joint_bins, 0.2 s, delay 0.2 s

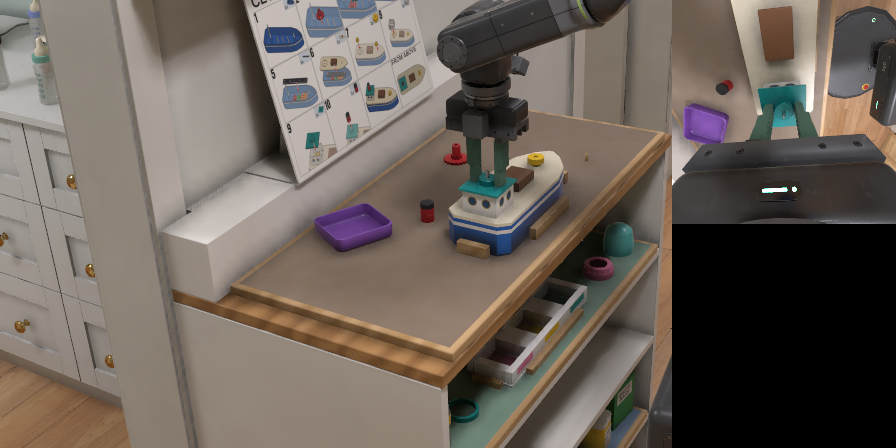R joints 7 21 93 0 66 91, 466 -113 127, 0 0 -100, -99 14 0, 30. Torso joints 366. Base. Camera -49 1303 857, 43 -77 -47, -89 -44 -8

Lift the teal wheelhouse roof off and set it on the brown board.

128 127 126 128 130 128 0 128 128 128 128
